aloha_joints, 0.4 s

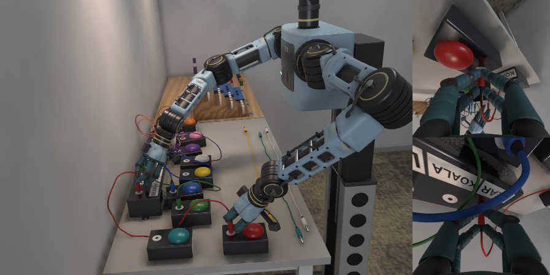R joints 74 1 -104 56 58 -39 -46, 614 84 110, 51 31 -80, -51 86 0, 0, tips 19 -5 132, 19 6 133, -19 9 131, -19 -9 131. L joints 76 103 -125 124 87 -16 -127, 322 328 86, 43 -40 -81, 70 71 2, 0, tips 19 5 131, 19 -6 131, -19 -9 131, -19 8 132. Torso joints 842. Base. Camera 355 1197 705, 3 -92 -38, -100 0 -8
[1.328, 1.805, -2.188, 2.168, 1.515, -0.272, -2.222, 0.00, 0.019, 0.005, 0.131, 0.019, -0.006, 0.131, -0.019, -0.009, 0.131, -0.019, 0.008, 0.132, 1.286, 0.009, -1.816, 0.978, 1.010, -0.682, -0.802, 0.00, 0.019, -0.005, 0.132, 0.019, 0.006, 0.133, -0.019, 0.009, 0.131, -0.019, -0.009, 0.131, 0.842, 0.000, 0.000, 0.000]

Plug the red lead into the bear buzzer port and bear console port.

[1.315, 1.742, -2.213, 2.115, 1.519, -0.228, -2.212, 0.00, 0.019, -0.002, 0.128, 0.019, 0.004, 0.126, -0.019, 0.003, 0.126, -0.019, -0.004, 0.126, 1.248, -0.030, -1.818, 0.889, 1.032, -0.653, -0.851, 0.00, 0.019, 0.003, 0.128, 0.019, -0.008, 0.126, -0.019, -0.002, 0.127, -0.019, 0.001, 0.127, 0.841, 0.000, 0.000, 0.000]
